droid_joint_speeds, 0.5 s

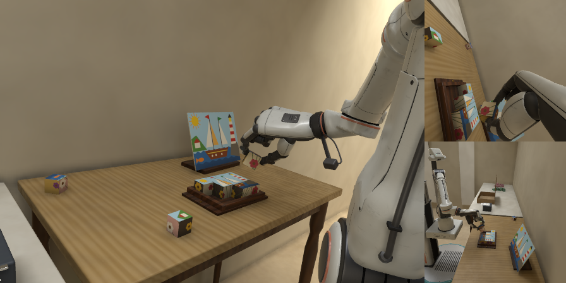R joints 61 -19 139 -79 -72 50, 452 -246 148, 61 -29 -74, 73 56 39, 19, tips 21 39 176, 22 95 177, 9 64 88, -15 61 80, -31 59 72. Torso joints 335. Base. Camera -23 416 349, 69 -70 -21, -69 -71 11

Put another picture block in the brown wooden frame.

[-0.06, 0.06, -0.10, -0.19, -0.27, -0.26, 0.97, 0.000, 0.000, 0.000, 0.000, 0.000, 0.000, 0.000, 0.000, 0.000, 0.000, 0.000, 0.000, 0.000, 0.000, 0.000, 0.000, 0.000, 0.000, 0.000]
